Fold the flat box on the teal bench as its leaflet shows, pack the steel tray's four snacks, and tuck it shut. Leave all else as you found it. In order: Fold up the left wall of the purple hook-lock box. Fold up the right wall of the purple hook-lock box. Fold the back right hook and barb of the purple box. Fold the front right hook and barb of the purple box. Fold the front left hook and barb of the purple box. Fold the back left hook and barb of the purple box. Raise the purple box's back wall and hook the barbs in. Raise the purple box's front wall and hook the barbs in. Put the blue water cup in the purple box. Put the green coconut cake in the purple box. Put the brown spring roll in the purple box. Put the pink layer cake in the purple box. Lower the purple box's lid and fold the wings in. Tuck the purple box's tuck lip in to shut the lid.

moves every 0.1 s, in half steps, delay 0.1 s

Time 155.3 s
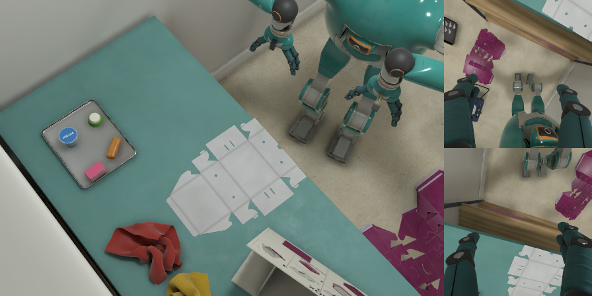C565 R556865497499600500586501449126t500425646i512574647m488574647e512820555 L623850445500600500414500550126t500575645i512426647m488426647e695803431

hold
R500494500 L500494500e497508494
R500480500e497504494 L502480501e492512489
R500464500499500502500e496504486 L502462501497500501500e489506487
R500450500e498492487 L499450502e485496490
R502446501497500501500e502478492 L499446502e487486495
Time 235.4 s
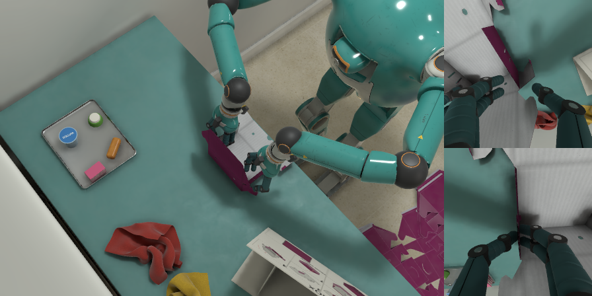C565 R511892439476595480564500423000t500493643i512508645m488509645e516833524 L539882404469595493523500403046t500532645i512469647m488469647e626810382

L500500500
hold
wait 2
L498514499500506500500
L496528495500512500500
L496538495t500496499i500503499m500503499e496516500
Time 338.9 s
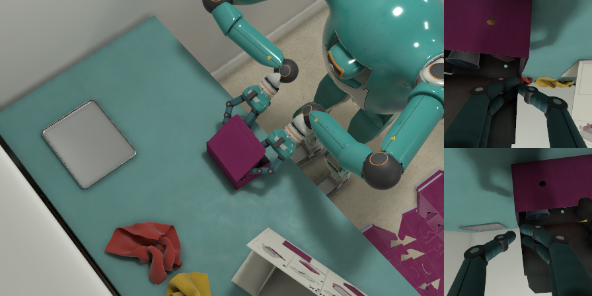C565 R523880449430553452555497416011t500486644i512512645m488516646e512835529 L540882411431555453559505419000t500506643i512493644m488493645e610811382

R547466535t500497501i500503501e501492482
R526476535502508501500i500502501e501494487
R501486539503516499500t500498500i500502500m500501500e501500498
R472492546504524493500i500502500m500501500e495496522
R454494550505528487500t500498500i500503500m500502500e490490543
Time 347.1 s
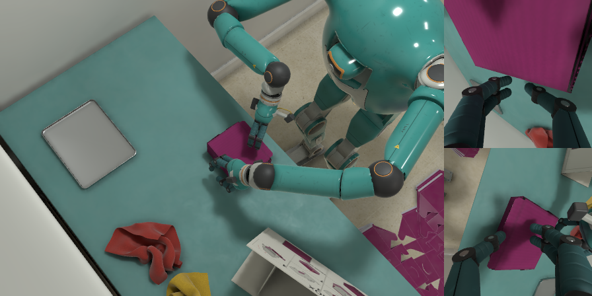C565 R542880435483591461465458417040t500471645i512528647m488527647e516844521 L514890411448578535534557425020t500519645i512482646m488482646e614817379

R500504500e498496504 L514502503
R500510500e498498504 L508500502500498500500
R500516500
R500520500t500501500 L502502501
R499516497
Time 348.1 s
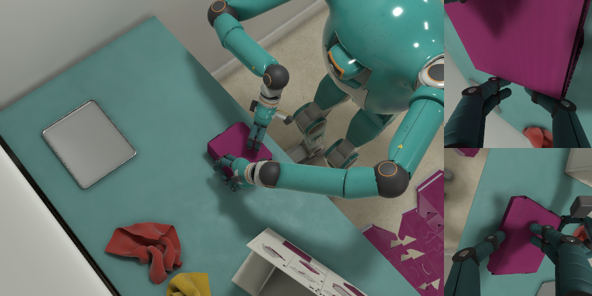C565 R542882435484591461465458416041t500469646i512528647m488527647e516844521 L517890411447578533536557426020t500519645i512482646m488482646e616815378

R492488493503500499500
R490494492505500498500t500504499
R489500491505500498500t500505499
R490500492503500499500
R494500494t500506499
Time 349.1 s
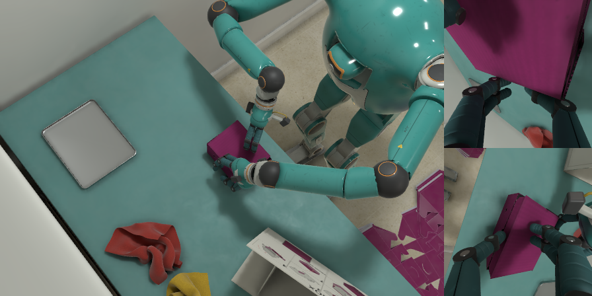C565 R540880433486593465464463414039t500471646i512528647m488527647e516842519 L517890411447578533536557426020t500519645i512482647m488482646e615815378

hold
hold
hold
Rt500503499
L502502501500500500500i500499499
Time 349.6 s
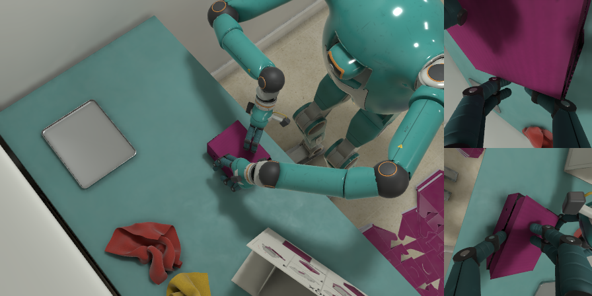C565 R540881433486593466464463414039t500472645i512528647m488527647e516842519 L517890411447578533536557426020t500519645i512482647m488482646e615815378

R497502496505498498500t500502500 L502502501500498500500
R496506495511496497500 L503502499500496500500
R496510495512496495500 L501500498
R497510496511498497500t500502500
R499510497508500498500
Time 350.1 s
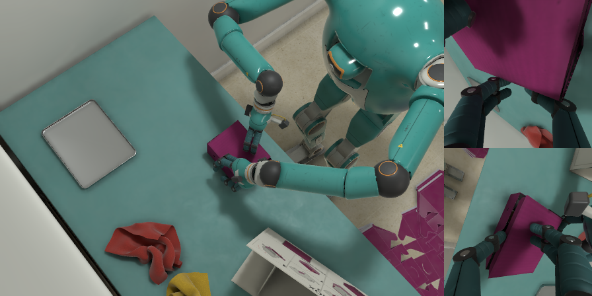C565 R539882432489595471465469412039t500472645i512528647m488527647e517841516 L517890411446578532538557427021t500519645i512481646m488482646e616814378

R499508497508500498500 L502500501
R500506500508500498500t500502499 Li500501500
R502504501506500497500 Li500501501
R505506503506500497500
R509506505508500498500
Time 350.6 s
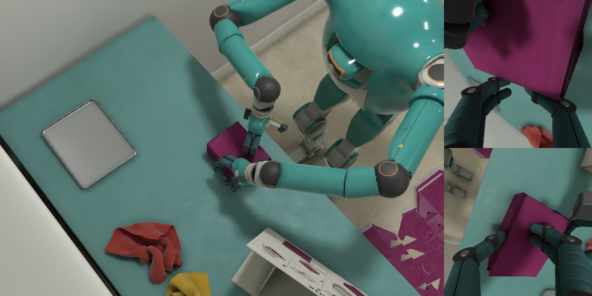C565 R539884432491597478464477410040t500471645i512528647m488527647e518841513 L517890411446578532538557427021t500519645i512481647m488482646e616814378

R511504506511498497500t500501500
R510502508509498496500t500499501
R508502507508500498500
R505502503505500498500t500499500
R504502502504500497500t500499500 Li500501499
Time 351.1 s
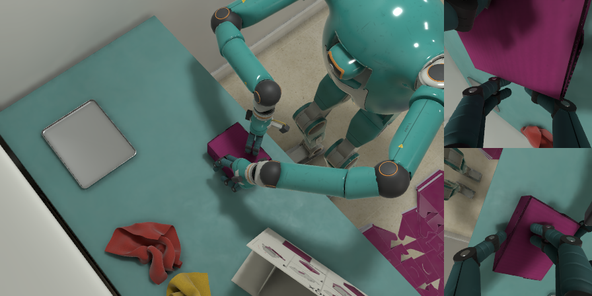C565 R542885434494599486464485408039t500472646i512528647m488528647e519840511 L517890411446578532538557427020t500519645i512482647m488482646e616814378

R504500502
R503488504499500502500 L496500498
R504474505496500503500 L496500495
R503470504495500502500 L495500497
R503474504
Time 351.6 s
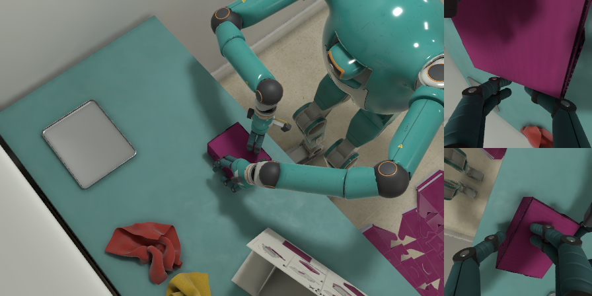C565 R543882435494599486464485408040t500471646i512528647m488528647e519839511 L517890410446578532538557427020t500519645i512482646m488482646e616815378

R504482502497500501500
R502490501 L501498498
R500496500
R500496500
hold
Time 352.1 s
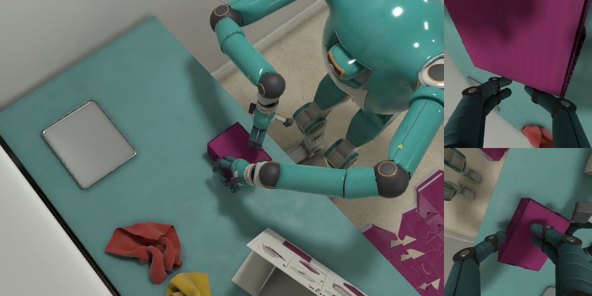C565 R543878435494598484464483408040t500471646i512528647m488528647e518838511 L516890410446578532537557427020t500519645i512482646m488482646e615815378

hold
hold
R487470516502490501500t500496500i500504500m500504500 L501464487i500499500
R472440535504480500500e479456530 L504428472500498500500t500505500i500495500m500495500e521460491
R460434551505472498500t500491500i500509500m500509500e470432550 L525418468e538446484
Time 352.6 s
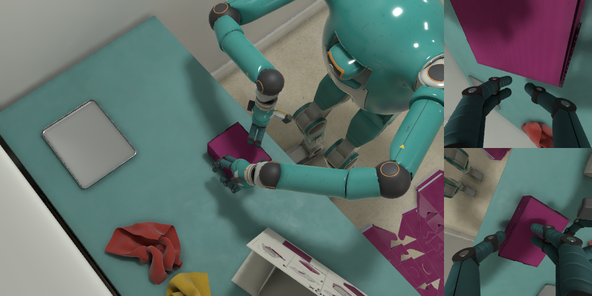C565 R541873437494599484468483407043t500469646i512530647m488530647e517836512 L516885408446578532538557427021t500520645i512482646m488482646e616814377

R452448563508466498500t500497500i500503500m500503500e471440562 L549430472i500496500
R448456565510464499500t500490500i500510500m500510500e477456563 L565438474t500506500i500493500m500493500
R451458560510466499500m500509500e483450559 L566438475t500504500i500495500m500495500
R468472537505478498500t500493500i500507500e490458538 L564440476t500509500i500491500m500491500
L559446480i500493500
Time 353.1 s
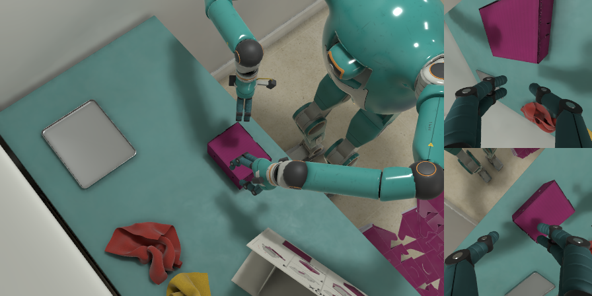C565 R529860453500600491497491400066t500458646i512541647m488541647e511821527 L530866400445578532538557427037t500528645i512473646m488473647e632801372

L539468487
L515484494
L503498499
L500498500
hold
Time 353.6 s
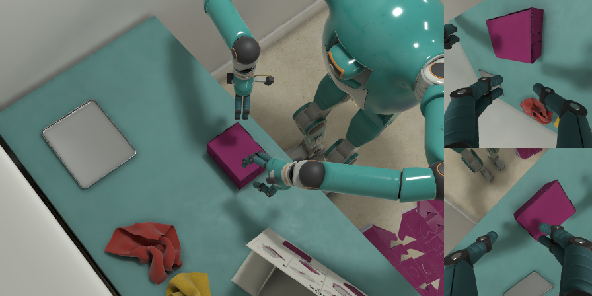C565 R529860454500600491498491400069t500456646i512542647m488543647e510819529 L537860398446578532538557427049t500534645i512467646m488467647e641797370

L501500498
hold
hold
hold
hold
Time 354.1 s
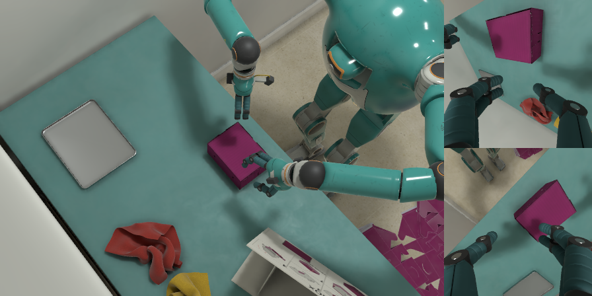C565 R529860454500600491498491400069t500456646i512542647m488543647e510819529 L537860398446578532538557427050t500534645i512467646m488467647e641798370

hold
hold
hold
hold
hold
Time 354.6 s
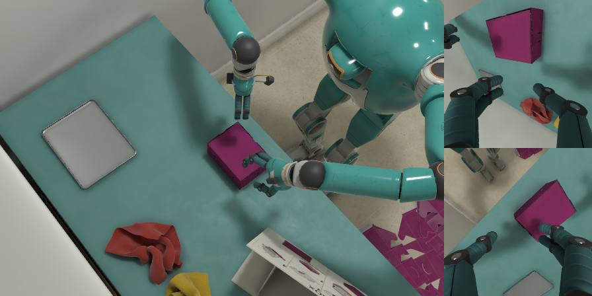C565 R529860454500600491498491400069t500456646i512542647m488543647e510819529 L537860398446578532538557427050t500534645i512467646m488467647e641798370

done
